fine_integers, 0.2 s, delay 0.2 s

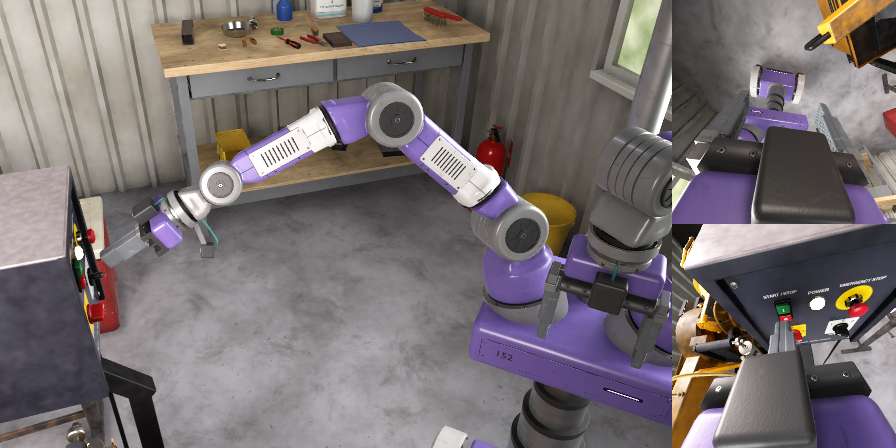R 465 -736 229, 63 -62 -47, -70 -71 0, 0. L 429 -4 335, 0 0 -100, 0 -100 0, 94. Camera 1025 -41 850, -74 -37 -56, -45 90 0
46478,-73606,22927,22262,-9129,13334,0,42949,-385,33549,31414,5,3,9400

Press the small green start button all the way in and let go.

48551,-75799,21195,22250,-9128,13345,0,42949,-382,33553,31416,6,1,9400
